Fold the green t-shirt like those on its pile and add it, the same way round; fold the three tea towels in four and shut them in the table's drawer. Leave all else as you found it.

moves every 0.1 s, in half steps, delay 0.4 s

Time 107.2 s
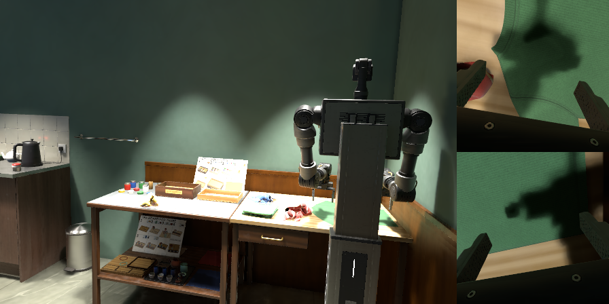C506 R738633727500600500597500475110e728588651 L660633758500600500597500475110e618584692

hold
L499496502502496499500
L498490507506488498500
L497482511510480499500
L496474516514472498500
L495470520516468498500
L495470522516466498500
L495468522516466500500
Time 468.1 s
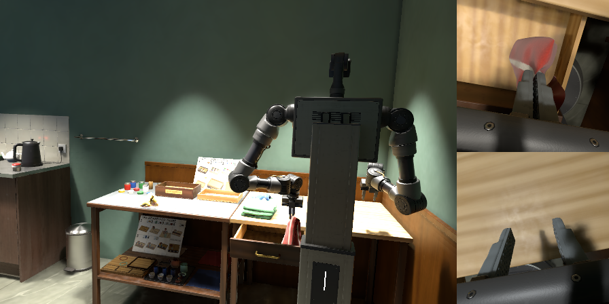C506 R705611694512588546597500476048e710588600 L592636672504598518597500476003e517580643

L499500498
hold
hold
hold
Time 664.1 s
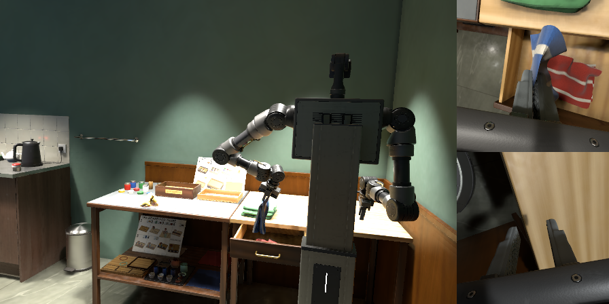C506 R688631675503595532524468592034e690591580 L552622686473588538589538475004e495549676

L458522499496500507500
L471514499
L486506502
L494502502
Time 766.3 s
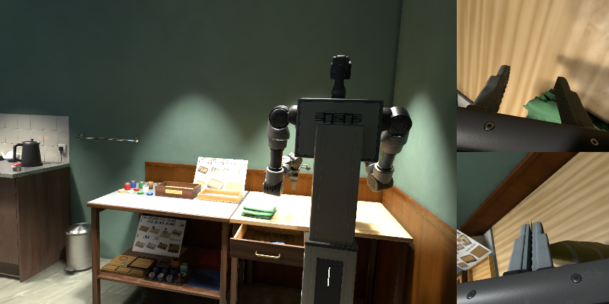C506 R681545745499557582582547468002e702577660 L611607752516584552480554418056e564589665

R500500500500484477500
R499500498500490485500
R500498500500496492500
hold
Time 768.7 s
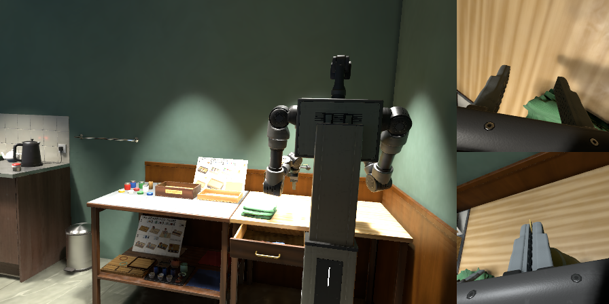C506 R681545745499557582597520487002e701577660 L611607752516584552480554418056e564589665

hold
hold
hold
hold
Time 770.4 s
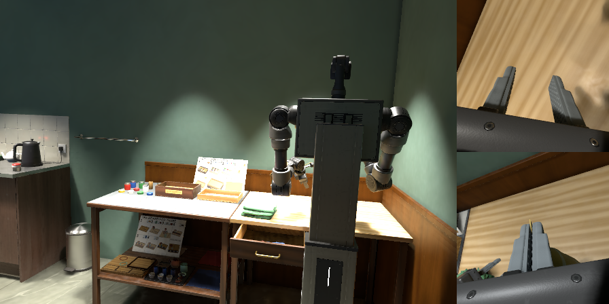C506 R681545745499557582597520487002e701577660 L632605757547569555508558419043e574589663

L538494488486502471495e505498511
L538494486484502471500
L533496485484504471500
L533494483482504470500e498496515
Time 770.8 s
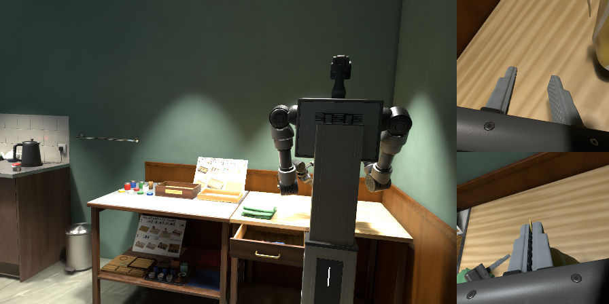C506 R681545745498558582597520488002e699577659 L642604756563560550520550416040e584588662

L528494482480506472495e484498519
L524496481479506475500e487498520
L524496481479506475500
L520496480477506475500
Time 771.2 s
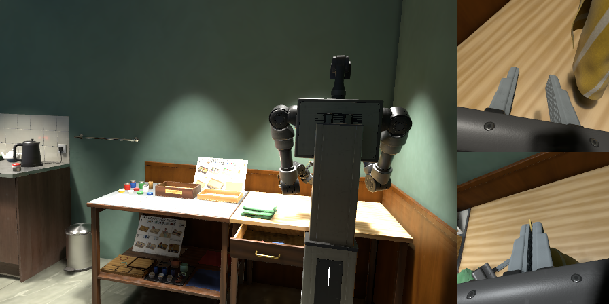C506 R681545745498558582597520488002e699577659 L650603753575550543528535410035e586587664

L518494481477506477497e492496517
L512494484481506482500e485498514
L507498488487504489500e484500510
L502498493494502493500e489500505
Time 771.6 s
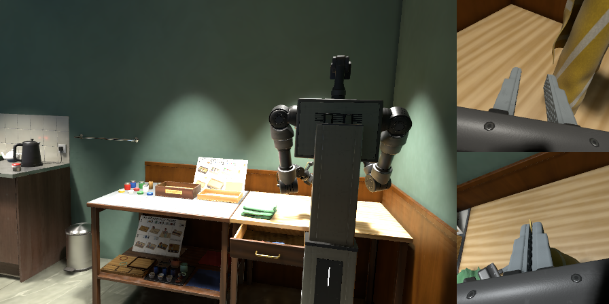C506 R681545745498558582597520488002e699577659 L655602750584542534529518406030e584587667

hold
hold
hold
L506502500
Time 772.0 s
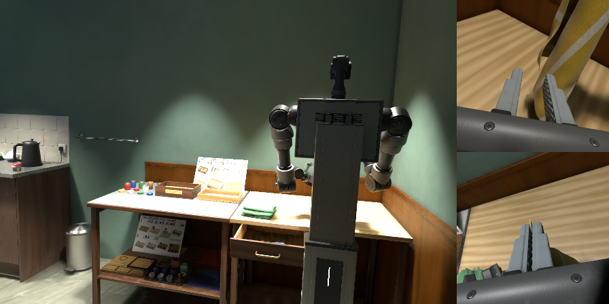C506 R681545745498558582597520488002e699577659 L658601747590535525527500404027e582586670

L513506503
L522508507
L527508507
L531508508
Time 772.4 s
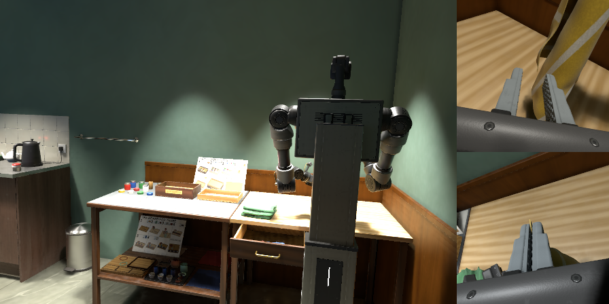C506 R681545745498557582597520488002e699577659 L658601747591534525527500404027e582586670

L529508507
L529508507
L529510507
L529508507
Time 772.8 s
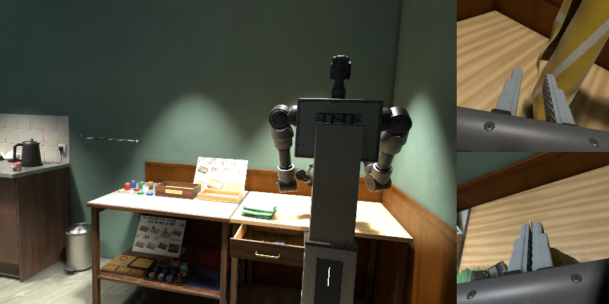C506 R681545745498558582597520488002e700577659 L662603748591534525527500404027e584586671

L527508507
L522506507e501496512
L516506504e492498510
L507502502
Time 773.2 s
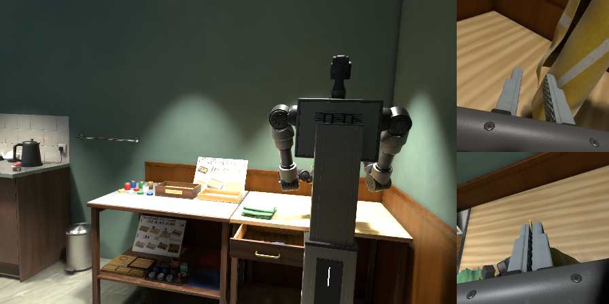C506 R681545745498558582597520488002e700577659 L669605749591534525527500404027e587584673

hold
hold
L499500498500500500492
hold
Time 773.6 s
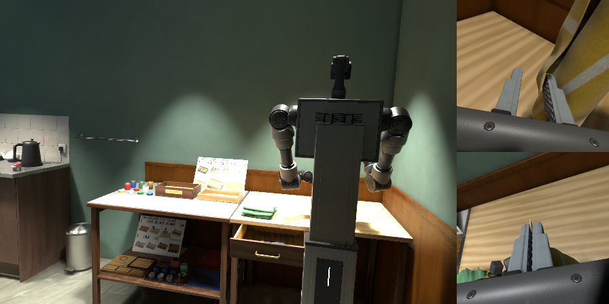C506 R681545745498557582597520488002e700577659 L673606751591534525527500404027e588583675

hold
L500498500500500500492
hold
L500500500500500500496
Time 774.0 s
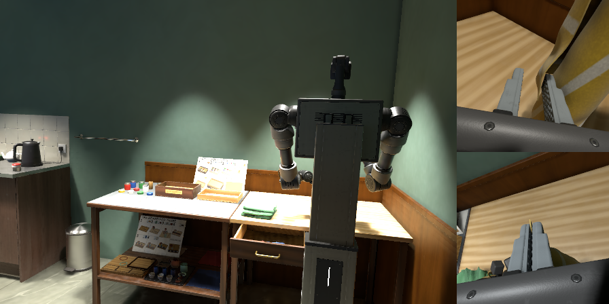C506 R681545745498557582597520488002e699577659 L673606750591534525527500404019e588583675

hold
L500500500500500500497
hold
hold
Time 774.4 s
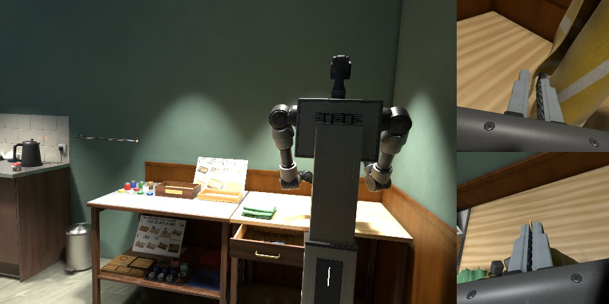C506 R681545745498558582597520488002e699577659 L673606750591534525527500404004e588583675

hold
hold
hold
hold
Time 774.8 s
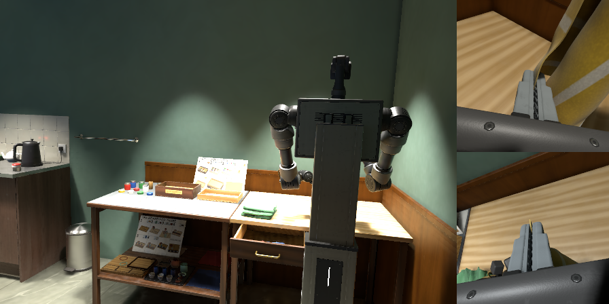C506 R681545745498558582597520488002e699577659 L673606750591534525527500404002e588583675

hold
hold
hold
hold
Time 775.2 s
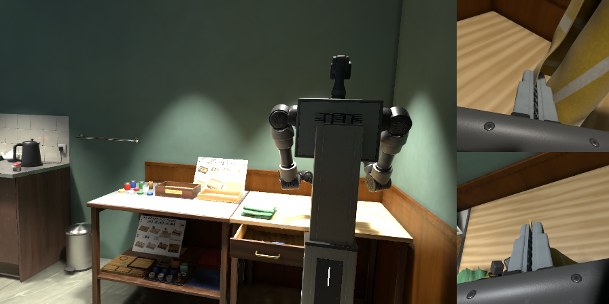C506 R681545745498557582597520488002e699577659 L673606750591534525527500404002e588583675

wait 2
R503500503500506506500 L491496504504498501500
R504500507499512513500 L482494511511498503500
R507500511497516519500 L472490520516496506500
R508502514496518524500 L465488524520496507500
R508502516496520526500 L461484527523494508500
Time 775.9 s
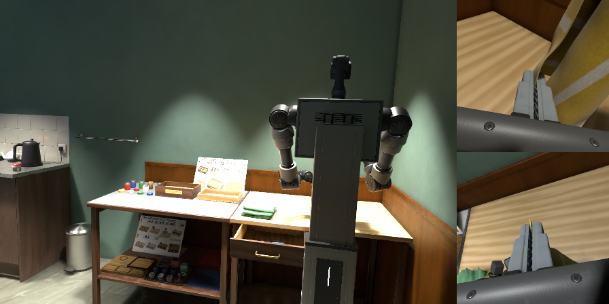C506 R681545745498558582597520488002e699577659 L673606751590534525527500404002e588583675

R508500514496522526500 L463482524523494508500
R510500514496524526500 L465480526523494508500
R510502514497522528500 L469480525521494509500
R510504516497522528500 L469480525521494511500
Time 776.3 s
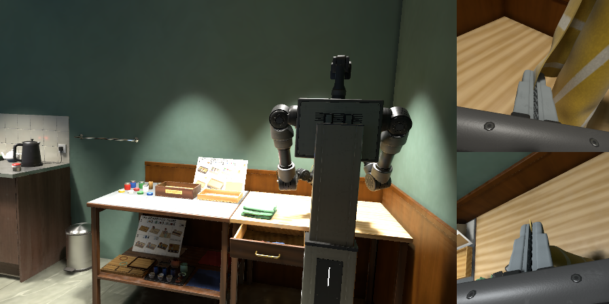C506 R682545747499559581591534476002e700576661 L667604755588535532529513405002e585584675

R508504516496522526500 L467478523521494511500
R508504516496522524500 L469478523521494511500
R508504516496524526500 L471476524521494511500
R510504514497524528500 L473476524520494513500
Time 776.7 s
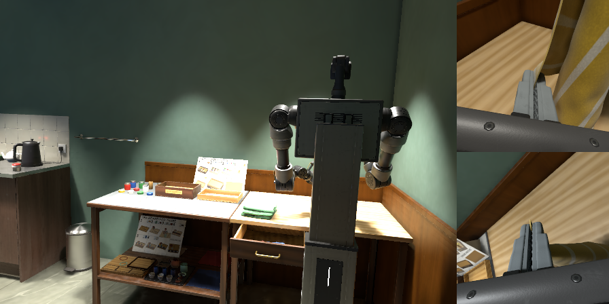C506 R684546751501561579578550461002e701574664 L660600760584534541532530410002e580585673

R510504516497524528500 L471474524520494513500
R508506514496522526500 L475474523520494513500
R508506514498524523500 L475474523520494513500e496502499
R510508514498524523500 L475474523520494513500
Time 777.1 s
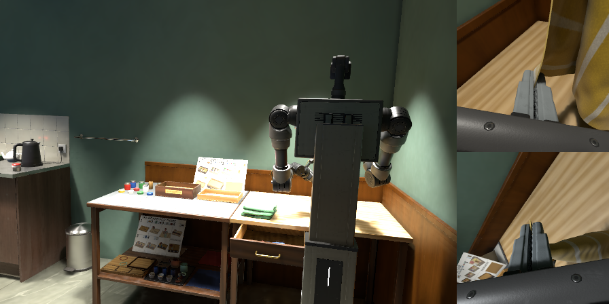C506 R686547754502563577560561448002e702572666 L653595765580534550532546417002e577586673

R512508515498524525500 L475472523519494516500
R510508516497524528500 L479470522519492516500
R508508516498524525500 L478470520519492516500
R508508516498524525500 L480472520519494516500
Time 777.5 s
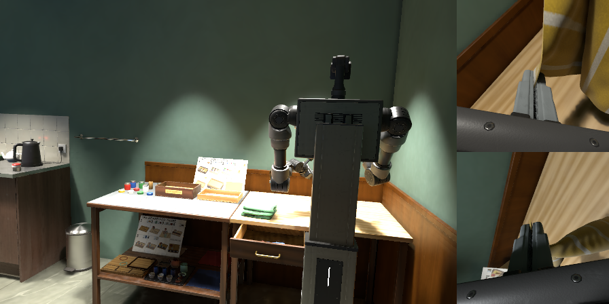C506 R688548757503566575538569438002e702571668 L648590770574534558530560426002e574586673

R508508516498524523500 L483470521517494518500
R510508516496526526500 L483470521517494518500
R510510514498526523500 L485470521517494518500
R510512514498524523500 L487468520515494519500
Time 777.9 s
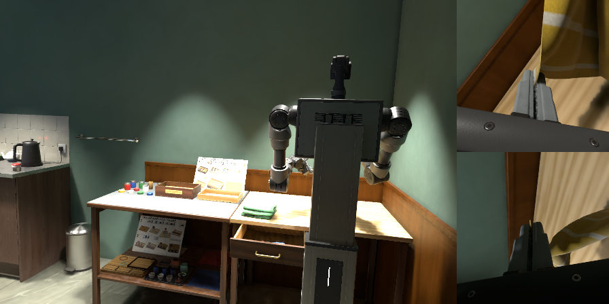C506 R690550761504567574514573433002e702569670 L644584774567534566526572436002e573586674

R510512514498524523500 L488466518515494519500
R510510516498526525500 L490468517515494519500
R508512516498526523500 L492470517513494519500
R508512516498526523500 L492466519513494519500
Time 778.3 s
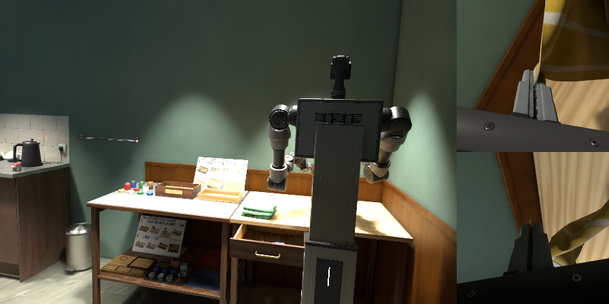C506 R692552764504569572491572431002e702568672 L641579778561534571519581445002e572586676

R508512514498526523500 L494466518513494519500
R510514514500526523500 L496468518514494521500
R510514514500526523500 L498468515512494522500
R510514516497526521500 L500468515511494520500
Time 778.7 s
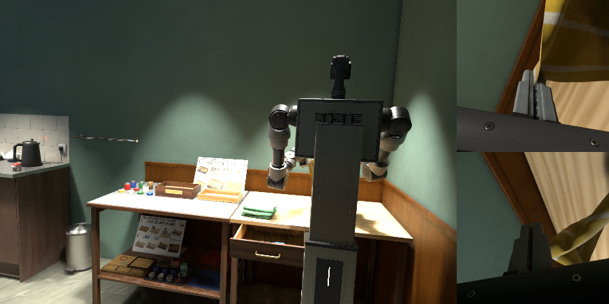C506 R694555767505572570464566434002e700566674 L638571782552535578508589455002e571584680

R510514516497526521500 L502468514509494520500
R507512513498520517500 L501474512508494516500e505484528
R504508507499514513500 L500482508505496513500e505488519
R503504503500508506500 L501490504
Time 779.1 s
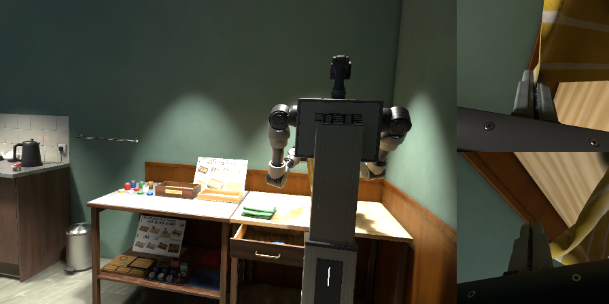C506 R696558771506573568442558443002e699565675 L638565786544534583496593464002e571582685

R502500499501504502500
hold
hold
hold
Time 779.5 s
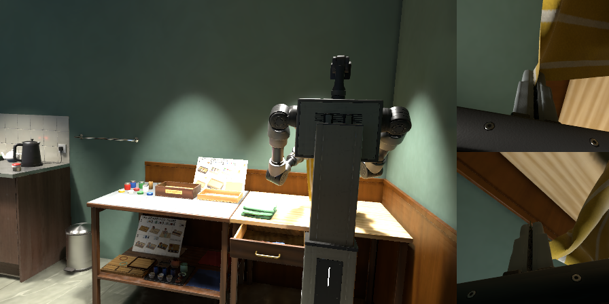C506 R697560773506575566428549451002e696563677 L638560788538535586486594468002e572579690

hold
hold
hold
hold
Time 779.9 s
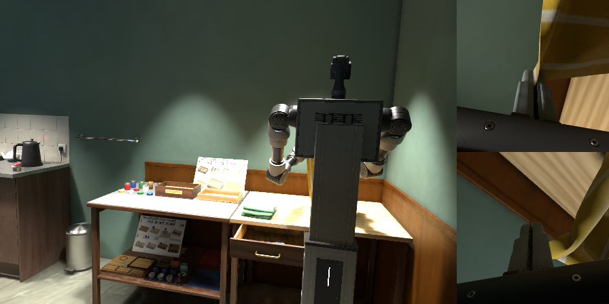C506 R697560773506575566428549451002e696563677 L638560788537535586486594468002e572578691

hold
hold
hold
hold
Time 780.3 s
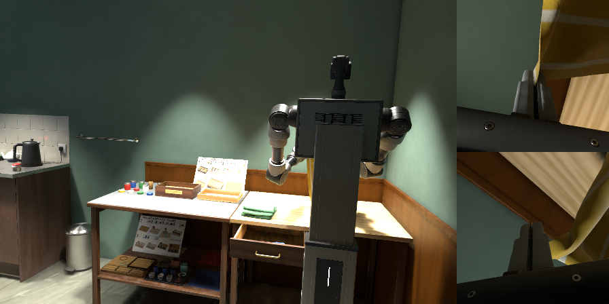C506 R697560773506575566428549451002e696563677 L638560788537535586487594468002e572578691

hold
hold
hold
hold
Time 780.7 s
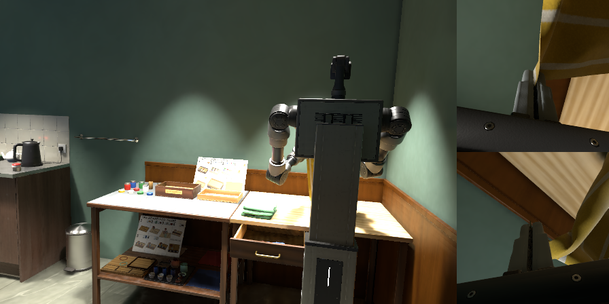C506 R697560773506575566428549451002e696563677 L638560788538535586487594468002e572578691

hold
hold
hold
hold
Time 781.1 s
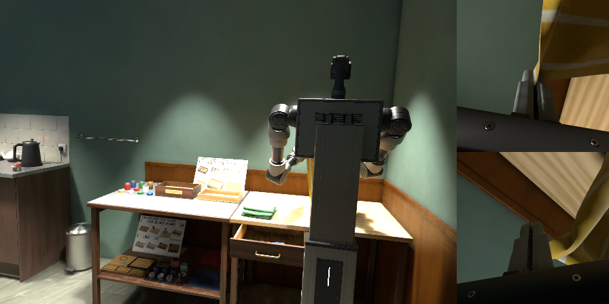C506 R697560773506575566428549451002e696563677 L638560788538535586487594468002e572578691

hold
hold
hold
hold
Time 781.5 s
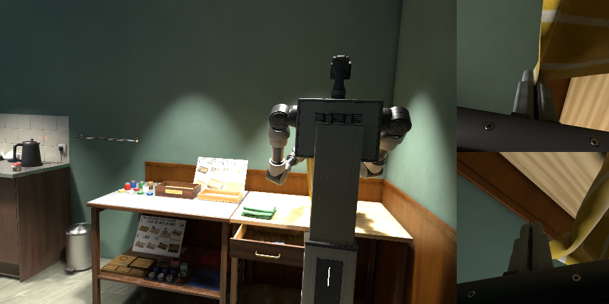C506 R697560773506575566428549451002e696563677 L638560788538535586487594468002e572578691

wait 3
R500500500499490490500 L502500499
R500500500499478480500 L504500499
R502500499498466469500
R502500499496456462500 L503498497
R500498500495452458500 L503498497
R500498500497450455500 L504500499
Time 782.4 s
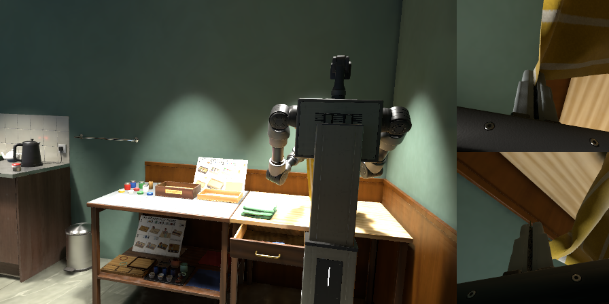C506 R697560773506575566431551449002e697563677 L638560788537535586487594468002e572578691

R500500500497450455500
R499500498497450455500 L502500499
R499500498497450455500
R502500499497450455500 L501498498
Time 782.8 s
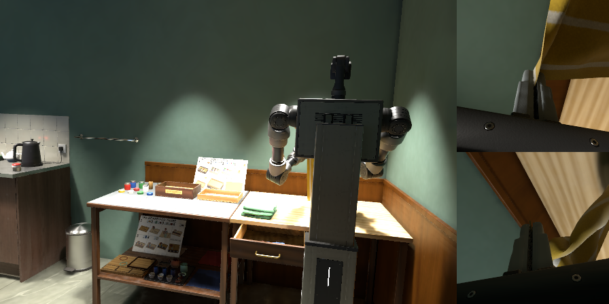C506 R697560773506575566463563432002e697564676 L639560788537535586487594468002e572578691

R500500500495450456500
R500498500495452458500
R500498500495450458500 L500500500
R500500500497452457500 L502500499
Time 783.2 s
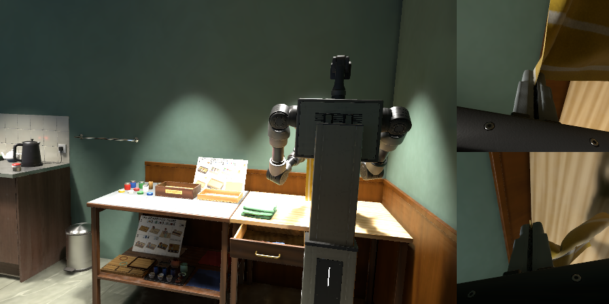C506 R697560773507574567510566425002e697565675 L640560788537535586487594468002e573578691

R498500499497450455500
R499500498497450455500
R500498500495450458500
R500500500495452458500
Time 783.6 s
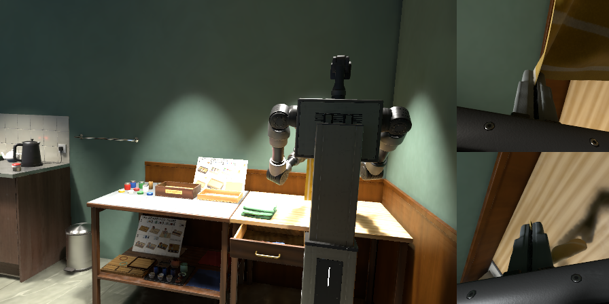C506 R697560773506575566555553435002e696566675 L640560788538535586487594468002e573578691

R500500500497452455500
R502500499497450455500
R504500499497450455500
R504500499495450456500
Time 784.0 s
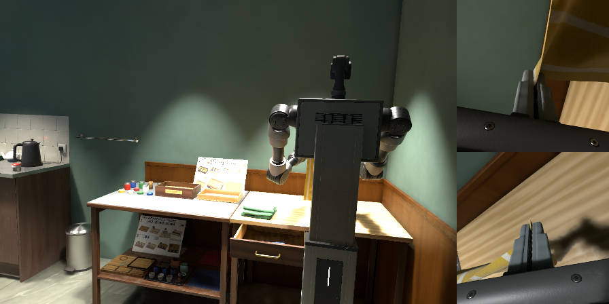C506 R697560773506575566587529460002e696566675 L640560788538535586487594468002e573578691

R504500499496452453500
R504500499496452453504
R506502498494452454500
R508502498494450454500
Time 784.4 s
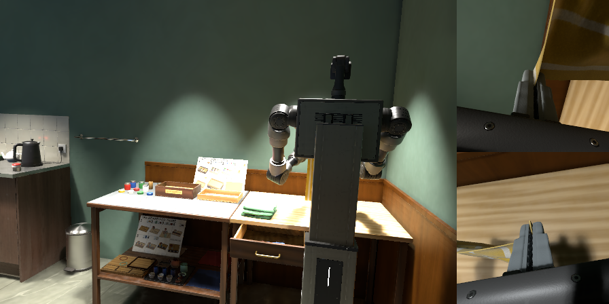C506 R697560773505574567600498494003e695565675 L641560788538535586486594468002e573578691

R506500498496450453504 L492500502
R503500497497452455500 L494500502
R504500499496452453500
R506500498494452454500 L492498502
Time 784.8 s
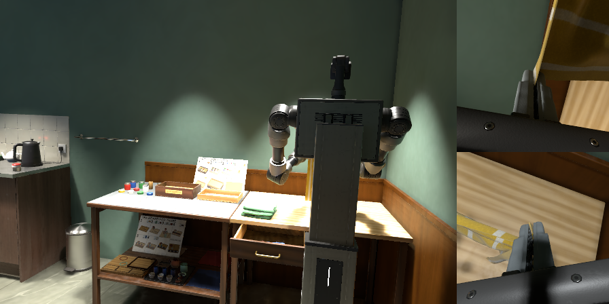C506 R696560773505574567590468529002e695564676 L641560788538535586486594468002e573578691

R506500498494452454500
R506500498495452456500 L490500503
R508500498496452453500
R510500497496452453500 L488500503
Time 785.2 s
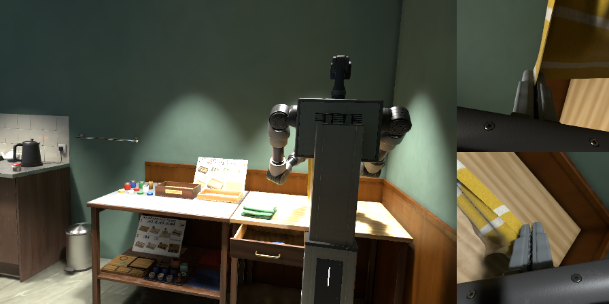C506 R696560773505574567559444558002e696563677 L641560788538535586486594468002e573578691

R512502497496452452500 L486500504
R512502497494454454500
R512502497494464460500 L483500505
R514500496497476472500
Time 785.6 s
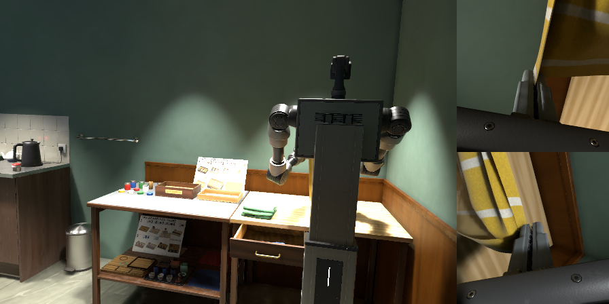C506 R696560773504574567516433573002e696561679 L641560788539534586486594468002e573578691

R514500496497488482500 L481500507
L483498506
hold
R518502497
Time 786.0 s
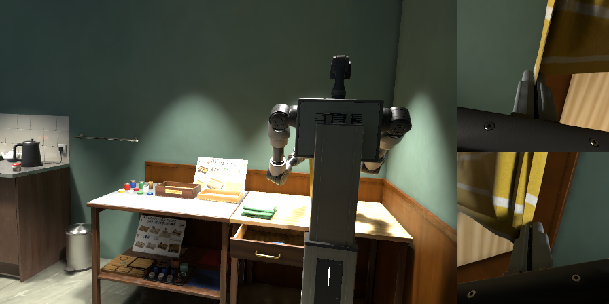C506 R695560773504574567472437572002e696558681 L641560788539534585486594469002e573578691

hold
R515502496 L485500504
R510502497 L490500503
R506502498 L496500501
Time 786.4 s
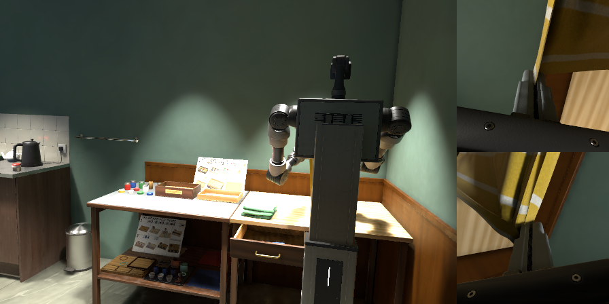C506 R695560773504574567463439570002e696558682 L640560788539534585486594468002e573578691

R504500501 L501500502
R502500499 L501500502
R502500499499502498500 L498498501
hold
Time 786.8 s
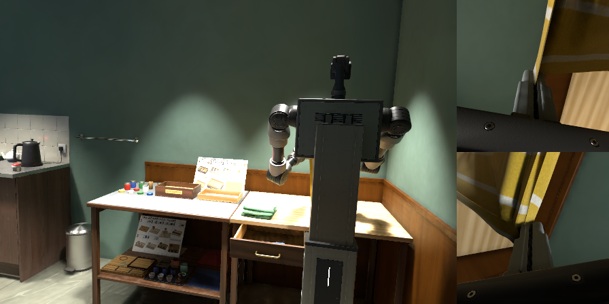C506 R695560773504574567463439570002e697558682 L640560788539534585486594468002e573578691

hold
L496500501
hold
hold
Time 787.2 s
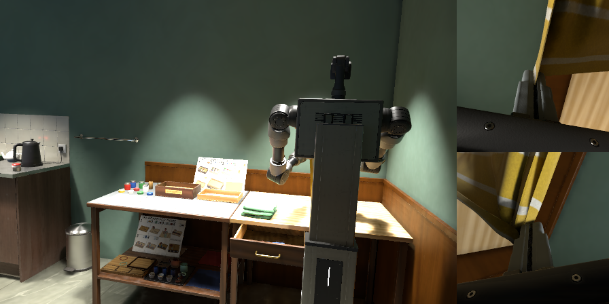C506 R694560774505575566462440571002e698557682 L641560788538535586486594468002e573578691

hold
hold
hold
hold
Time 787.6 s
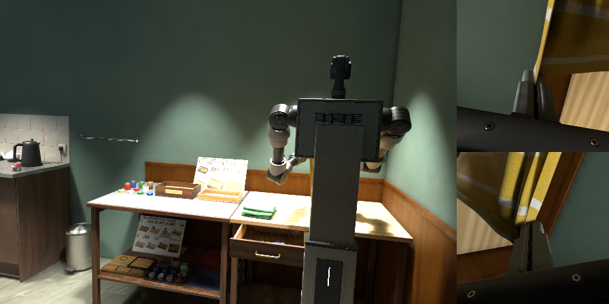C506 R694560774505575566462440571002e698557682 L641560787538535586486594468002e573578691

hold
hold
hold
hold
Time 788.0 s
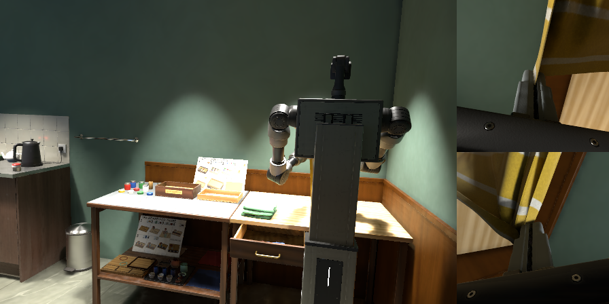C506 R694560774505575566462440571002e698557682 L641560788538535586486594468002e573578691

hold
R504500499502506506500 L498498501
R502500501505510513500 L502498499
R502500501508514523500 L502498501
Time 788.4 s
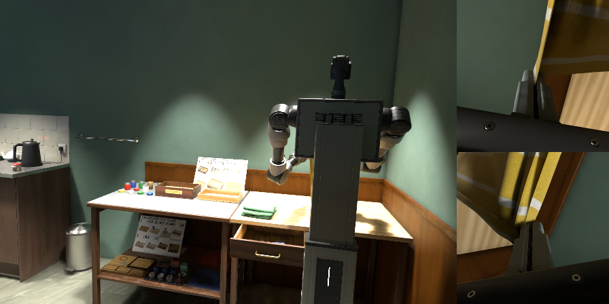C506 R694560774505575566462440571002e698557682 L641560788538535586486594468002e573578691

R502500501509516527500 L502500501
R501500502510518530500 L501500502
R499500502510518530500
R499500502508516531500 L497498503
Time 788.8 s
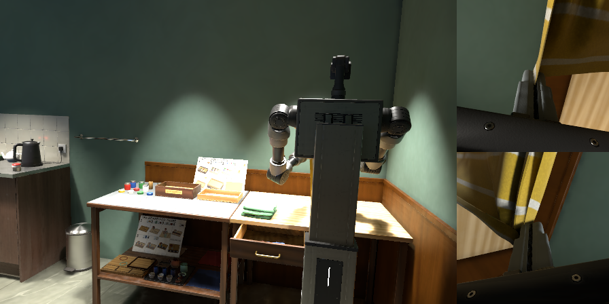C506 R694560774504573568469436570002e698558681 L642560788538535586486594468002e574578691

R499498502506516531500
R499500502507516533500 L497500503
R499500502506514531500 L497500503
R499500502504514532500e470512489 L497500503
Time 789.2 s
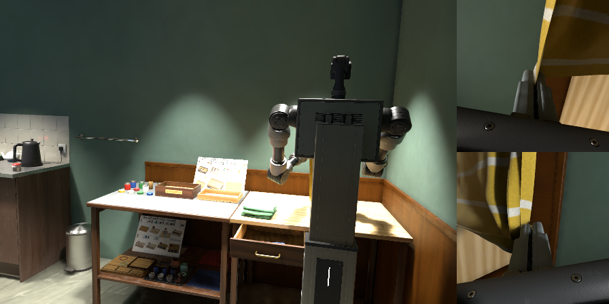C506 R694560774497569573491427568002e699562678 L642560788538535586487594468002e574578692

R496500501502514532500 L497498503
R496500501502512532500 L495500503
R499498502502512532500 L492500502
R499500502502512532500e478498502 L492500502
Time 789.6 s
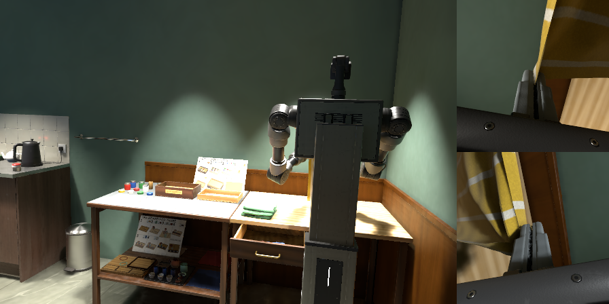C506 R694560775490565576513425565002e696565676 L641560789537535586487594468002e574577692

R500500500500512533500e490498503 L495500503
R502500499500512533500e497496503 L495500503
R501498502500510533500e499496504 L494498502
R499500502498510533500e503496503 L492500502
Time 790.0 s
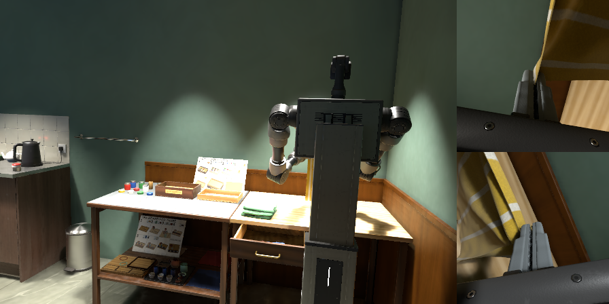C506 R694560776481559578539431561002e688565675 L640560789537534586487594468002e573577692

R498500501498510533500e507498502 L492500502
R500498500498508533500e511498501 L493500504
R500500500498508533500e515500500 L494500502
R501500502496508534500e518502499 L495498503
